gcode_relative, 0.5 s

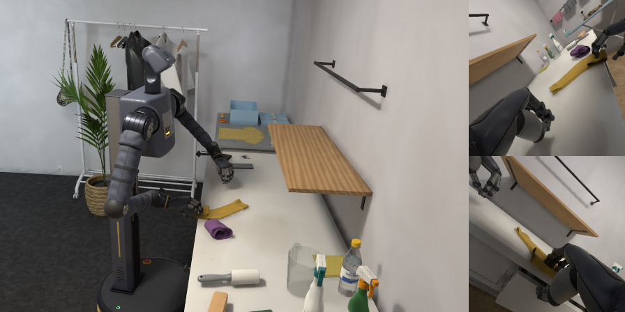R 269 -62 105, 64 11 -76, 75 13 65, 46, tips 15 19 124, 21 79 125, 4 80 125, -13 77 122, -27 79 109. L 350 240 156, 26 -29 -92, -63 68 -39, 0, tips 10 -42 121, 21 -48 125, 4 -51 126, -13 -51 122, -27 -53 109. Base. Camera 683 -1699 1042, -14 93 -35, 98 17 6

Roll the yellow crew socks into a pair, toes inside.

T1 G91 G1 X6.2 Y1.8 Z1.4 A1.4 B-7.9 C0.3 S33.3
T1 M100 (thumb) 0.1 4.0 0.0
T1 M100 (index) 0.0 -3.8 0.1
T1 M100 (middle) 0.0 -2.7 0.0
T1 M100 (ring) 0.0 -4.8 0.1
T1 M100 (little) -0.1 -6.0 0.0
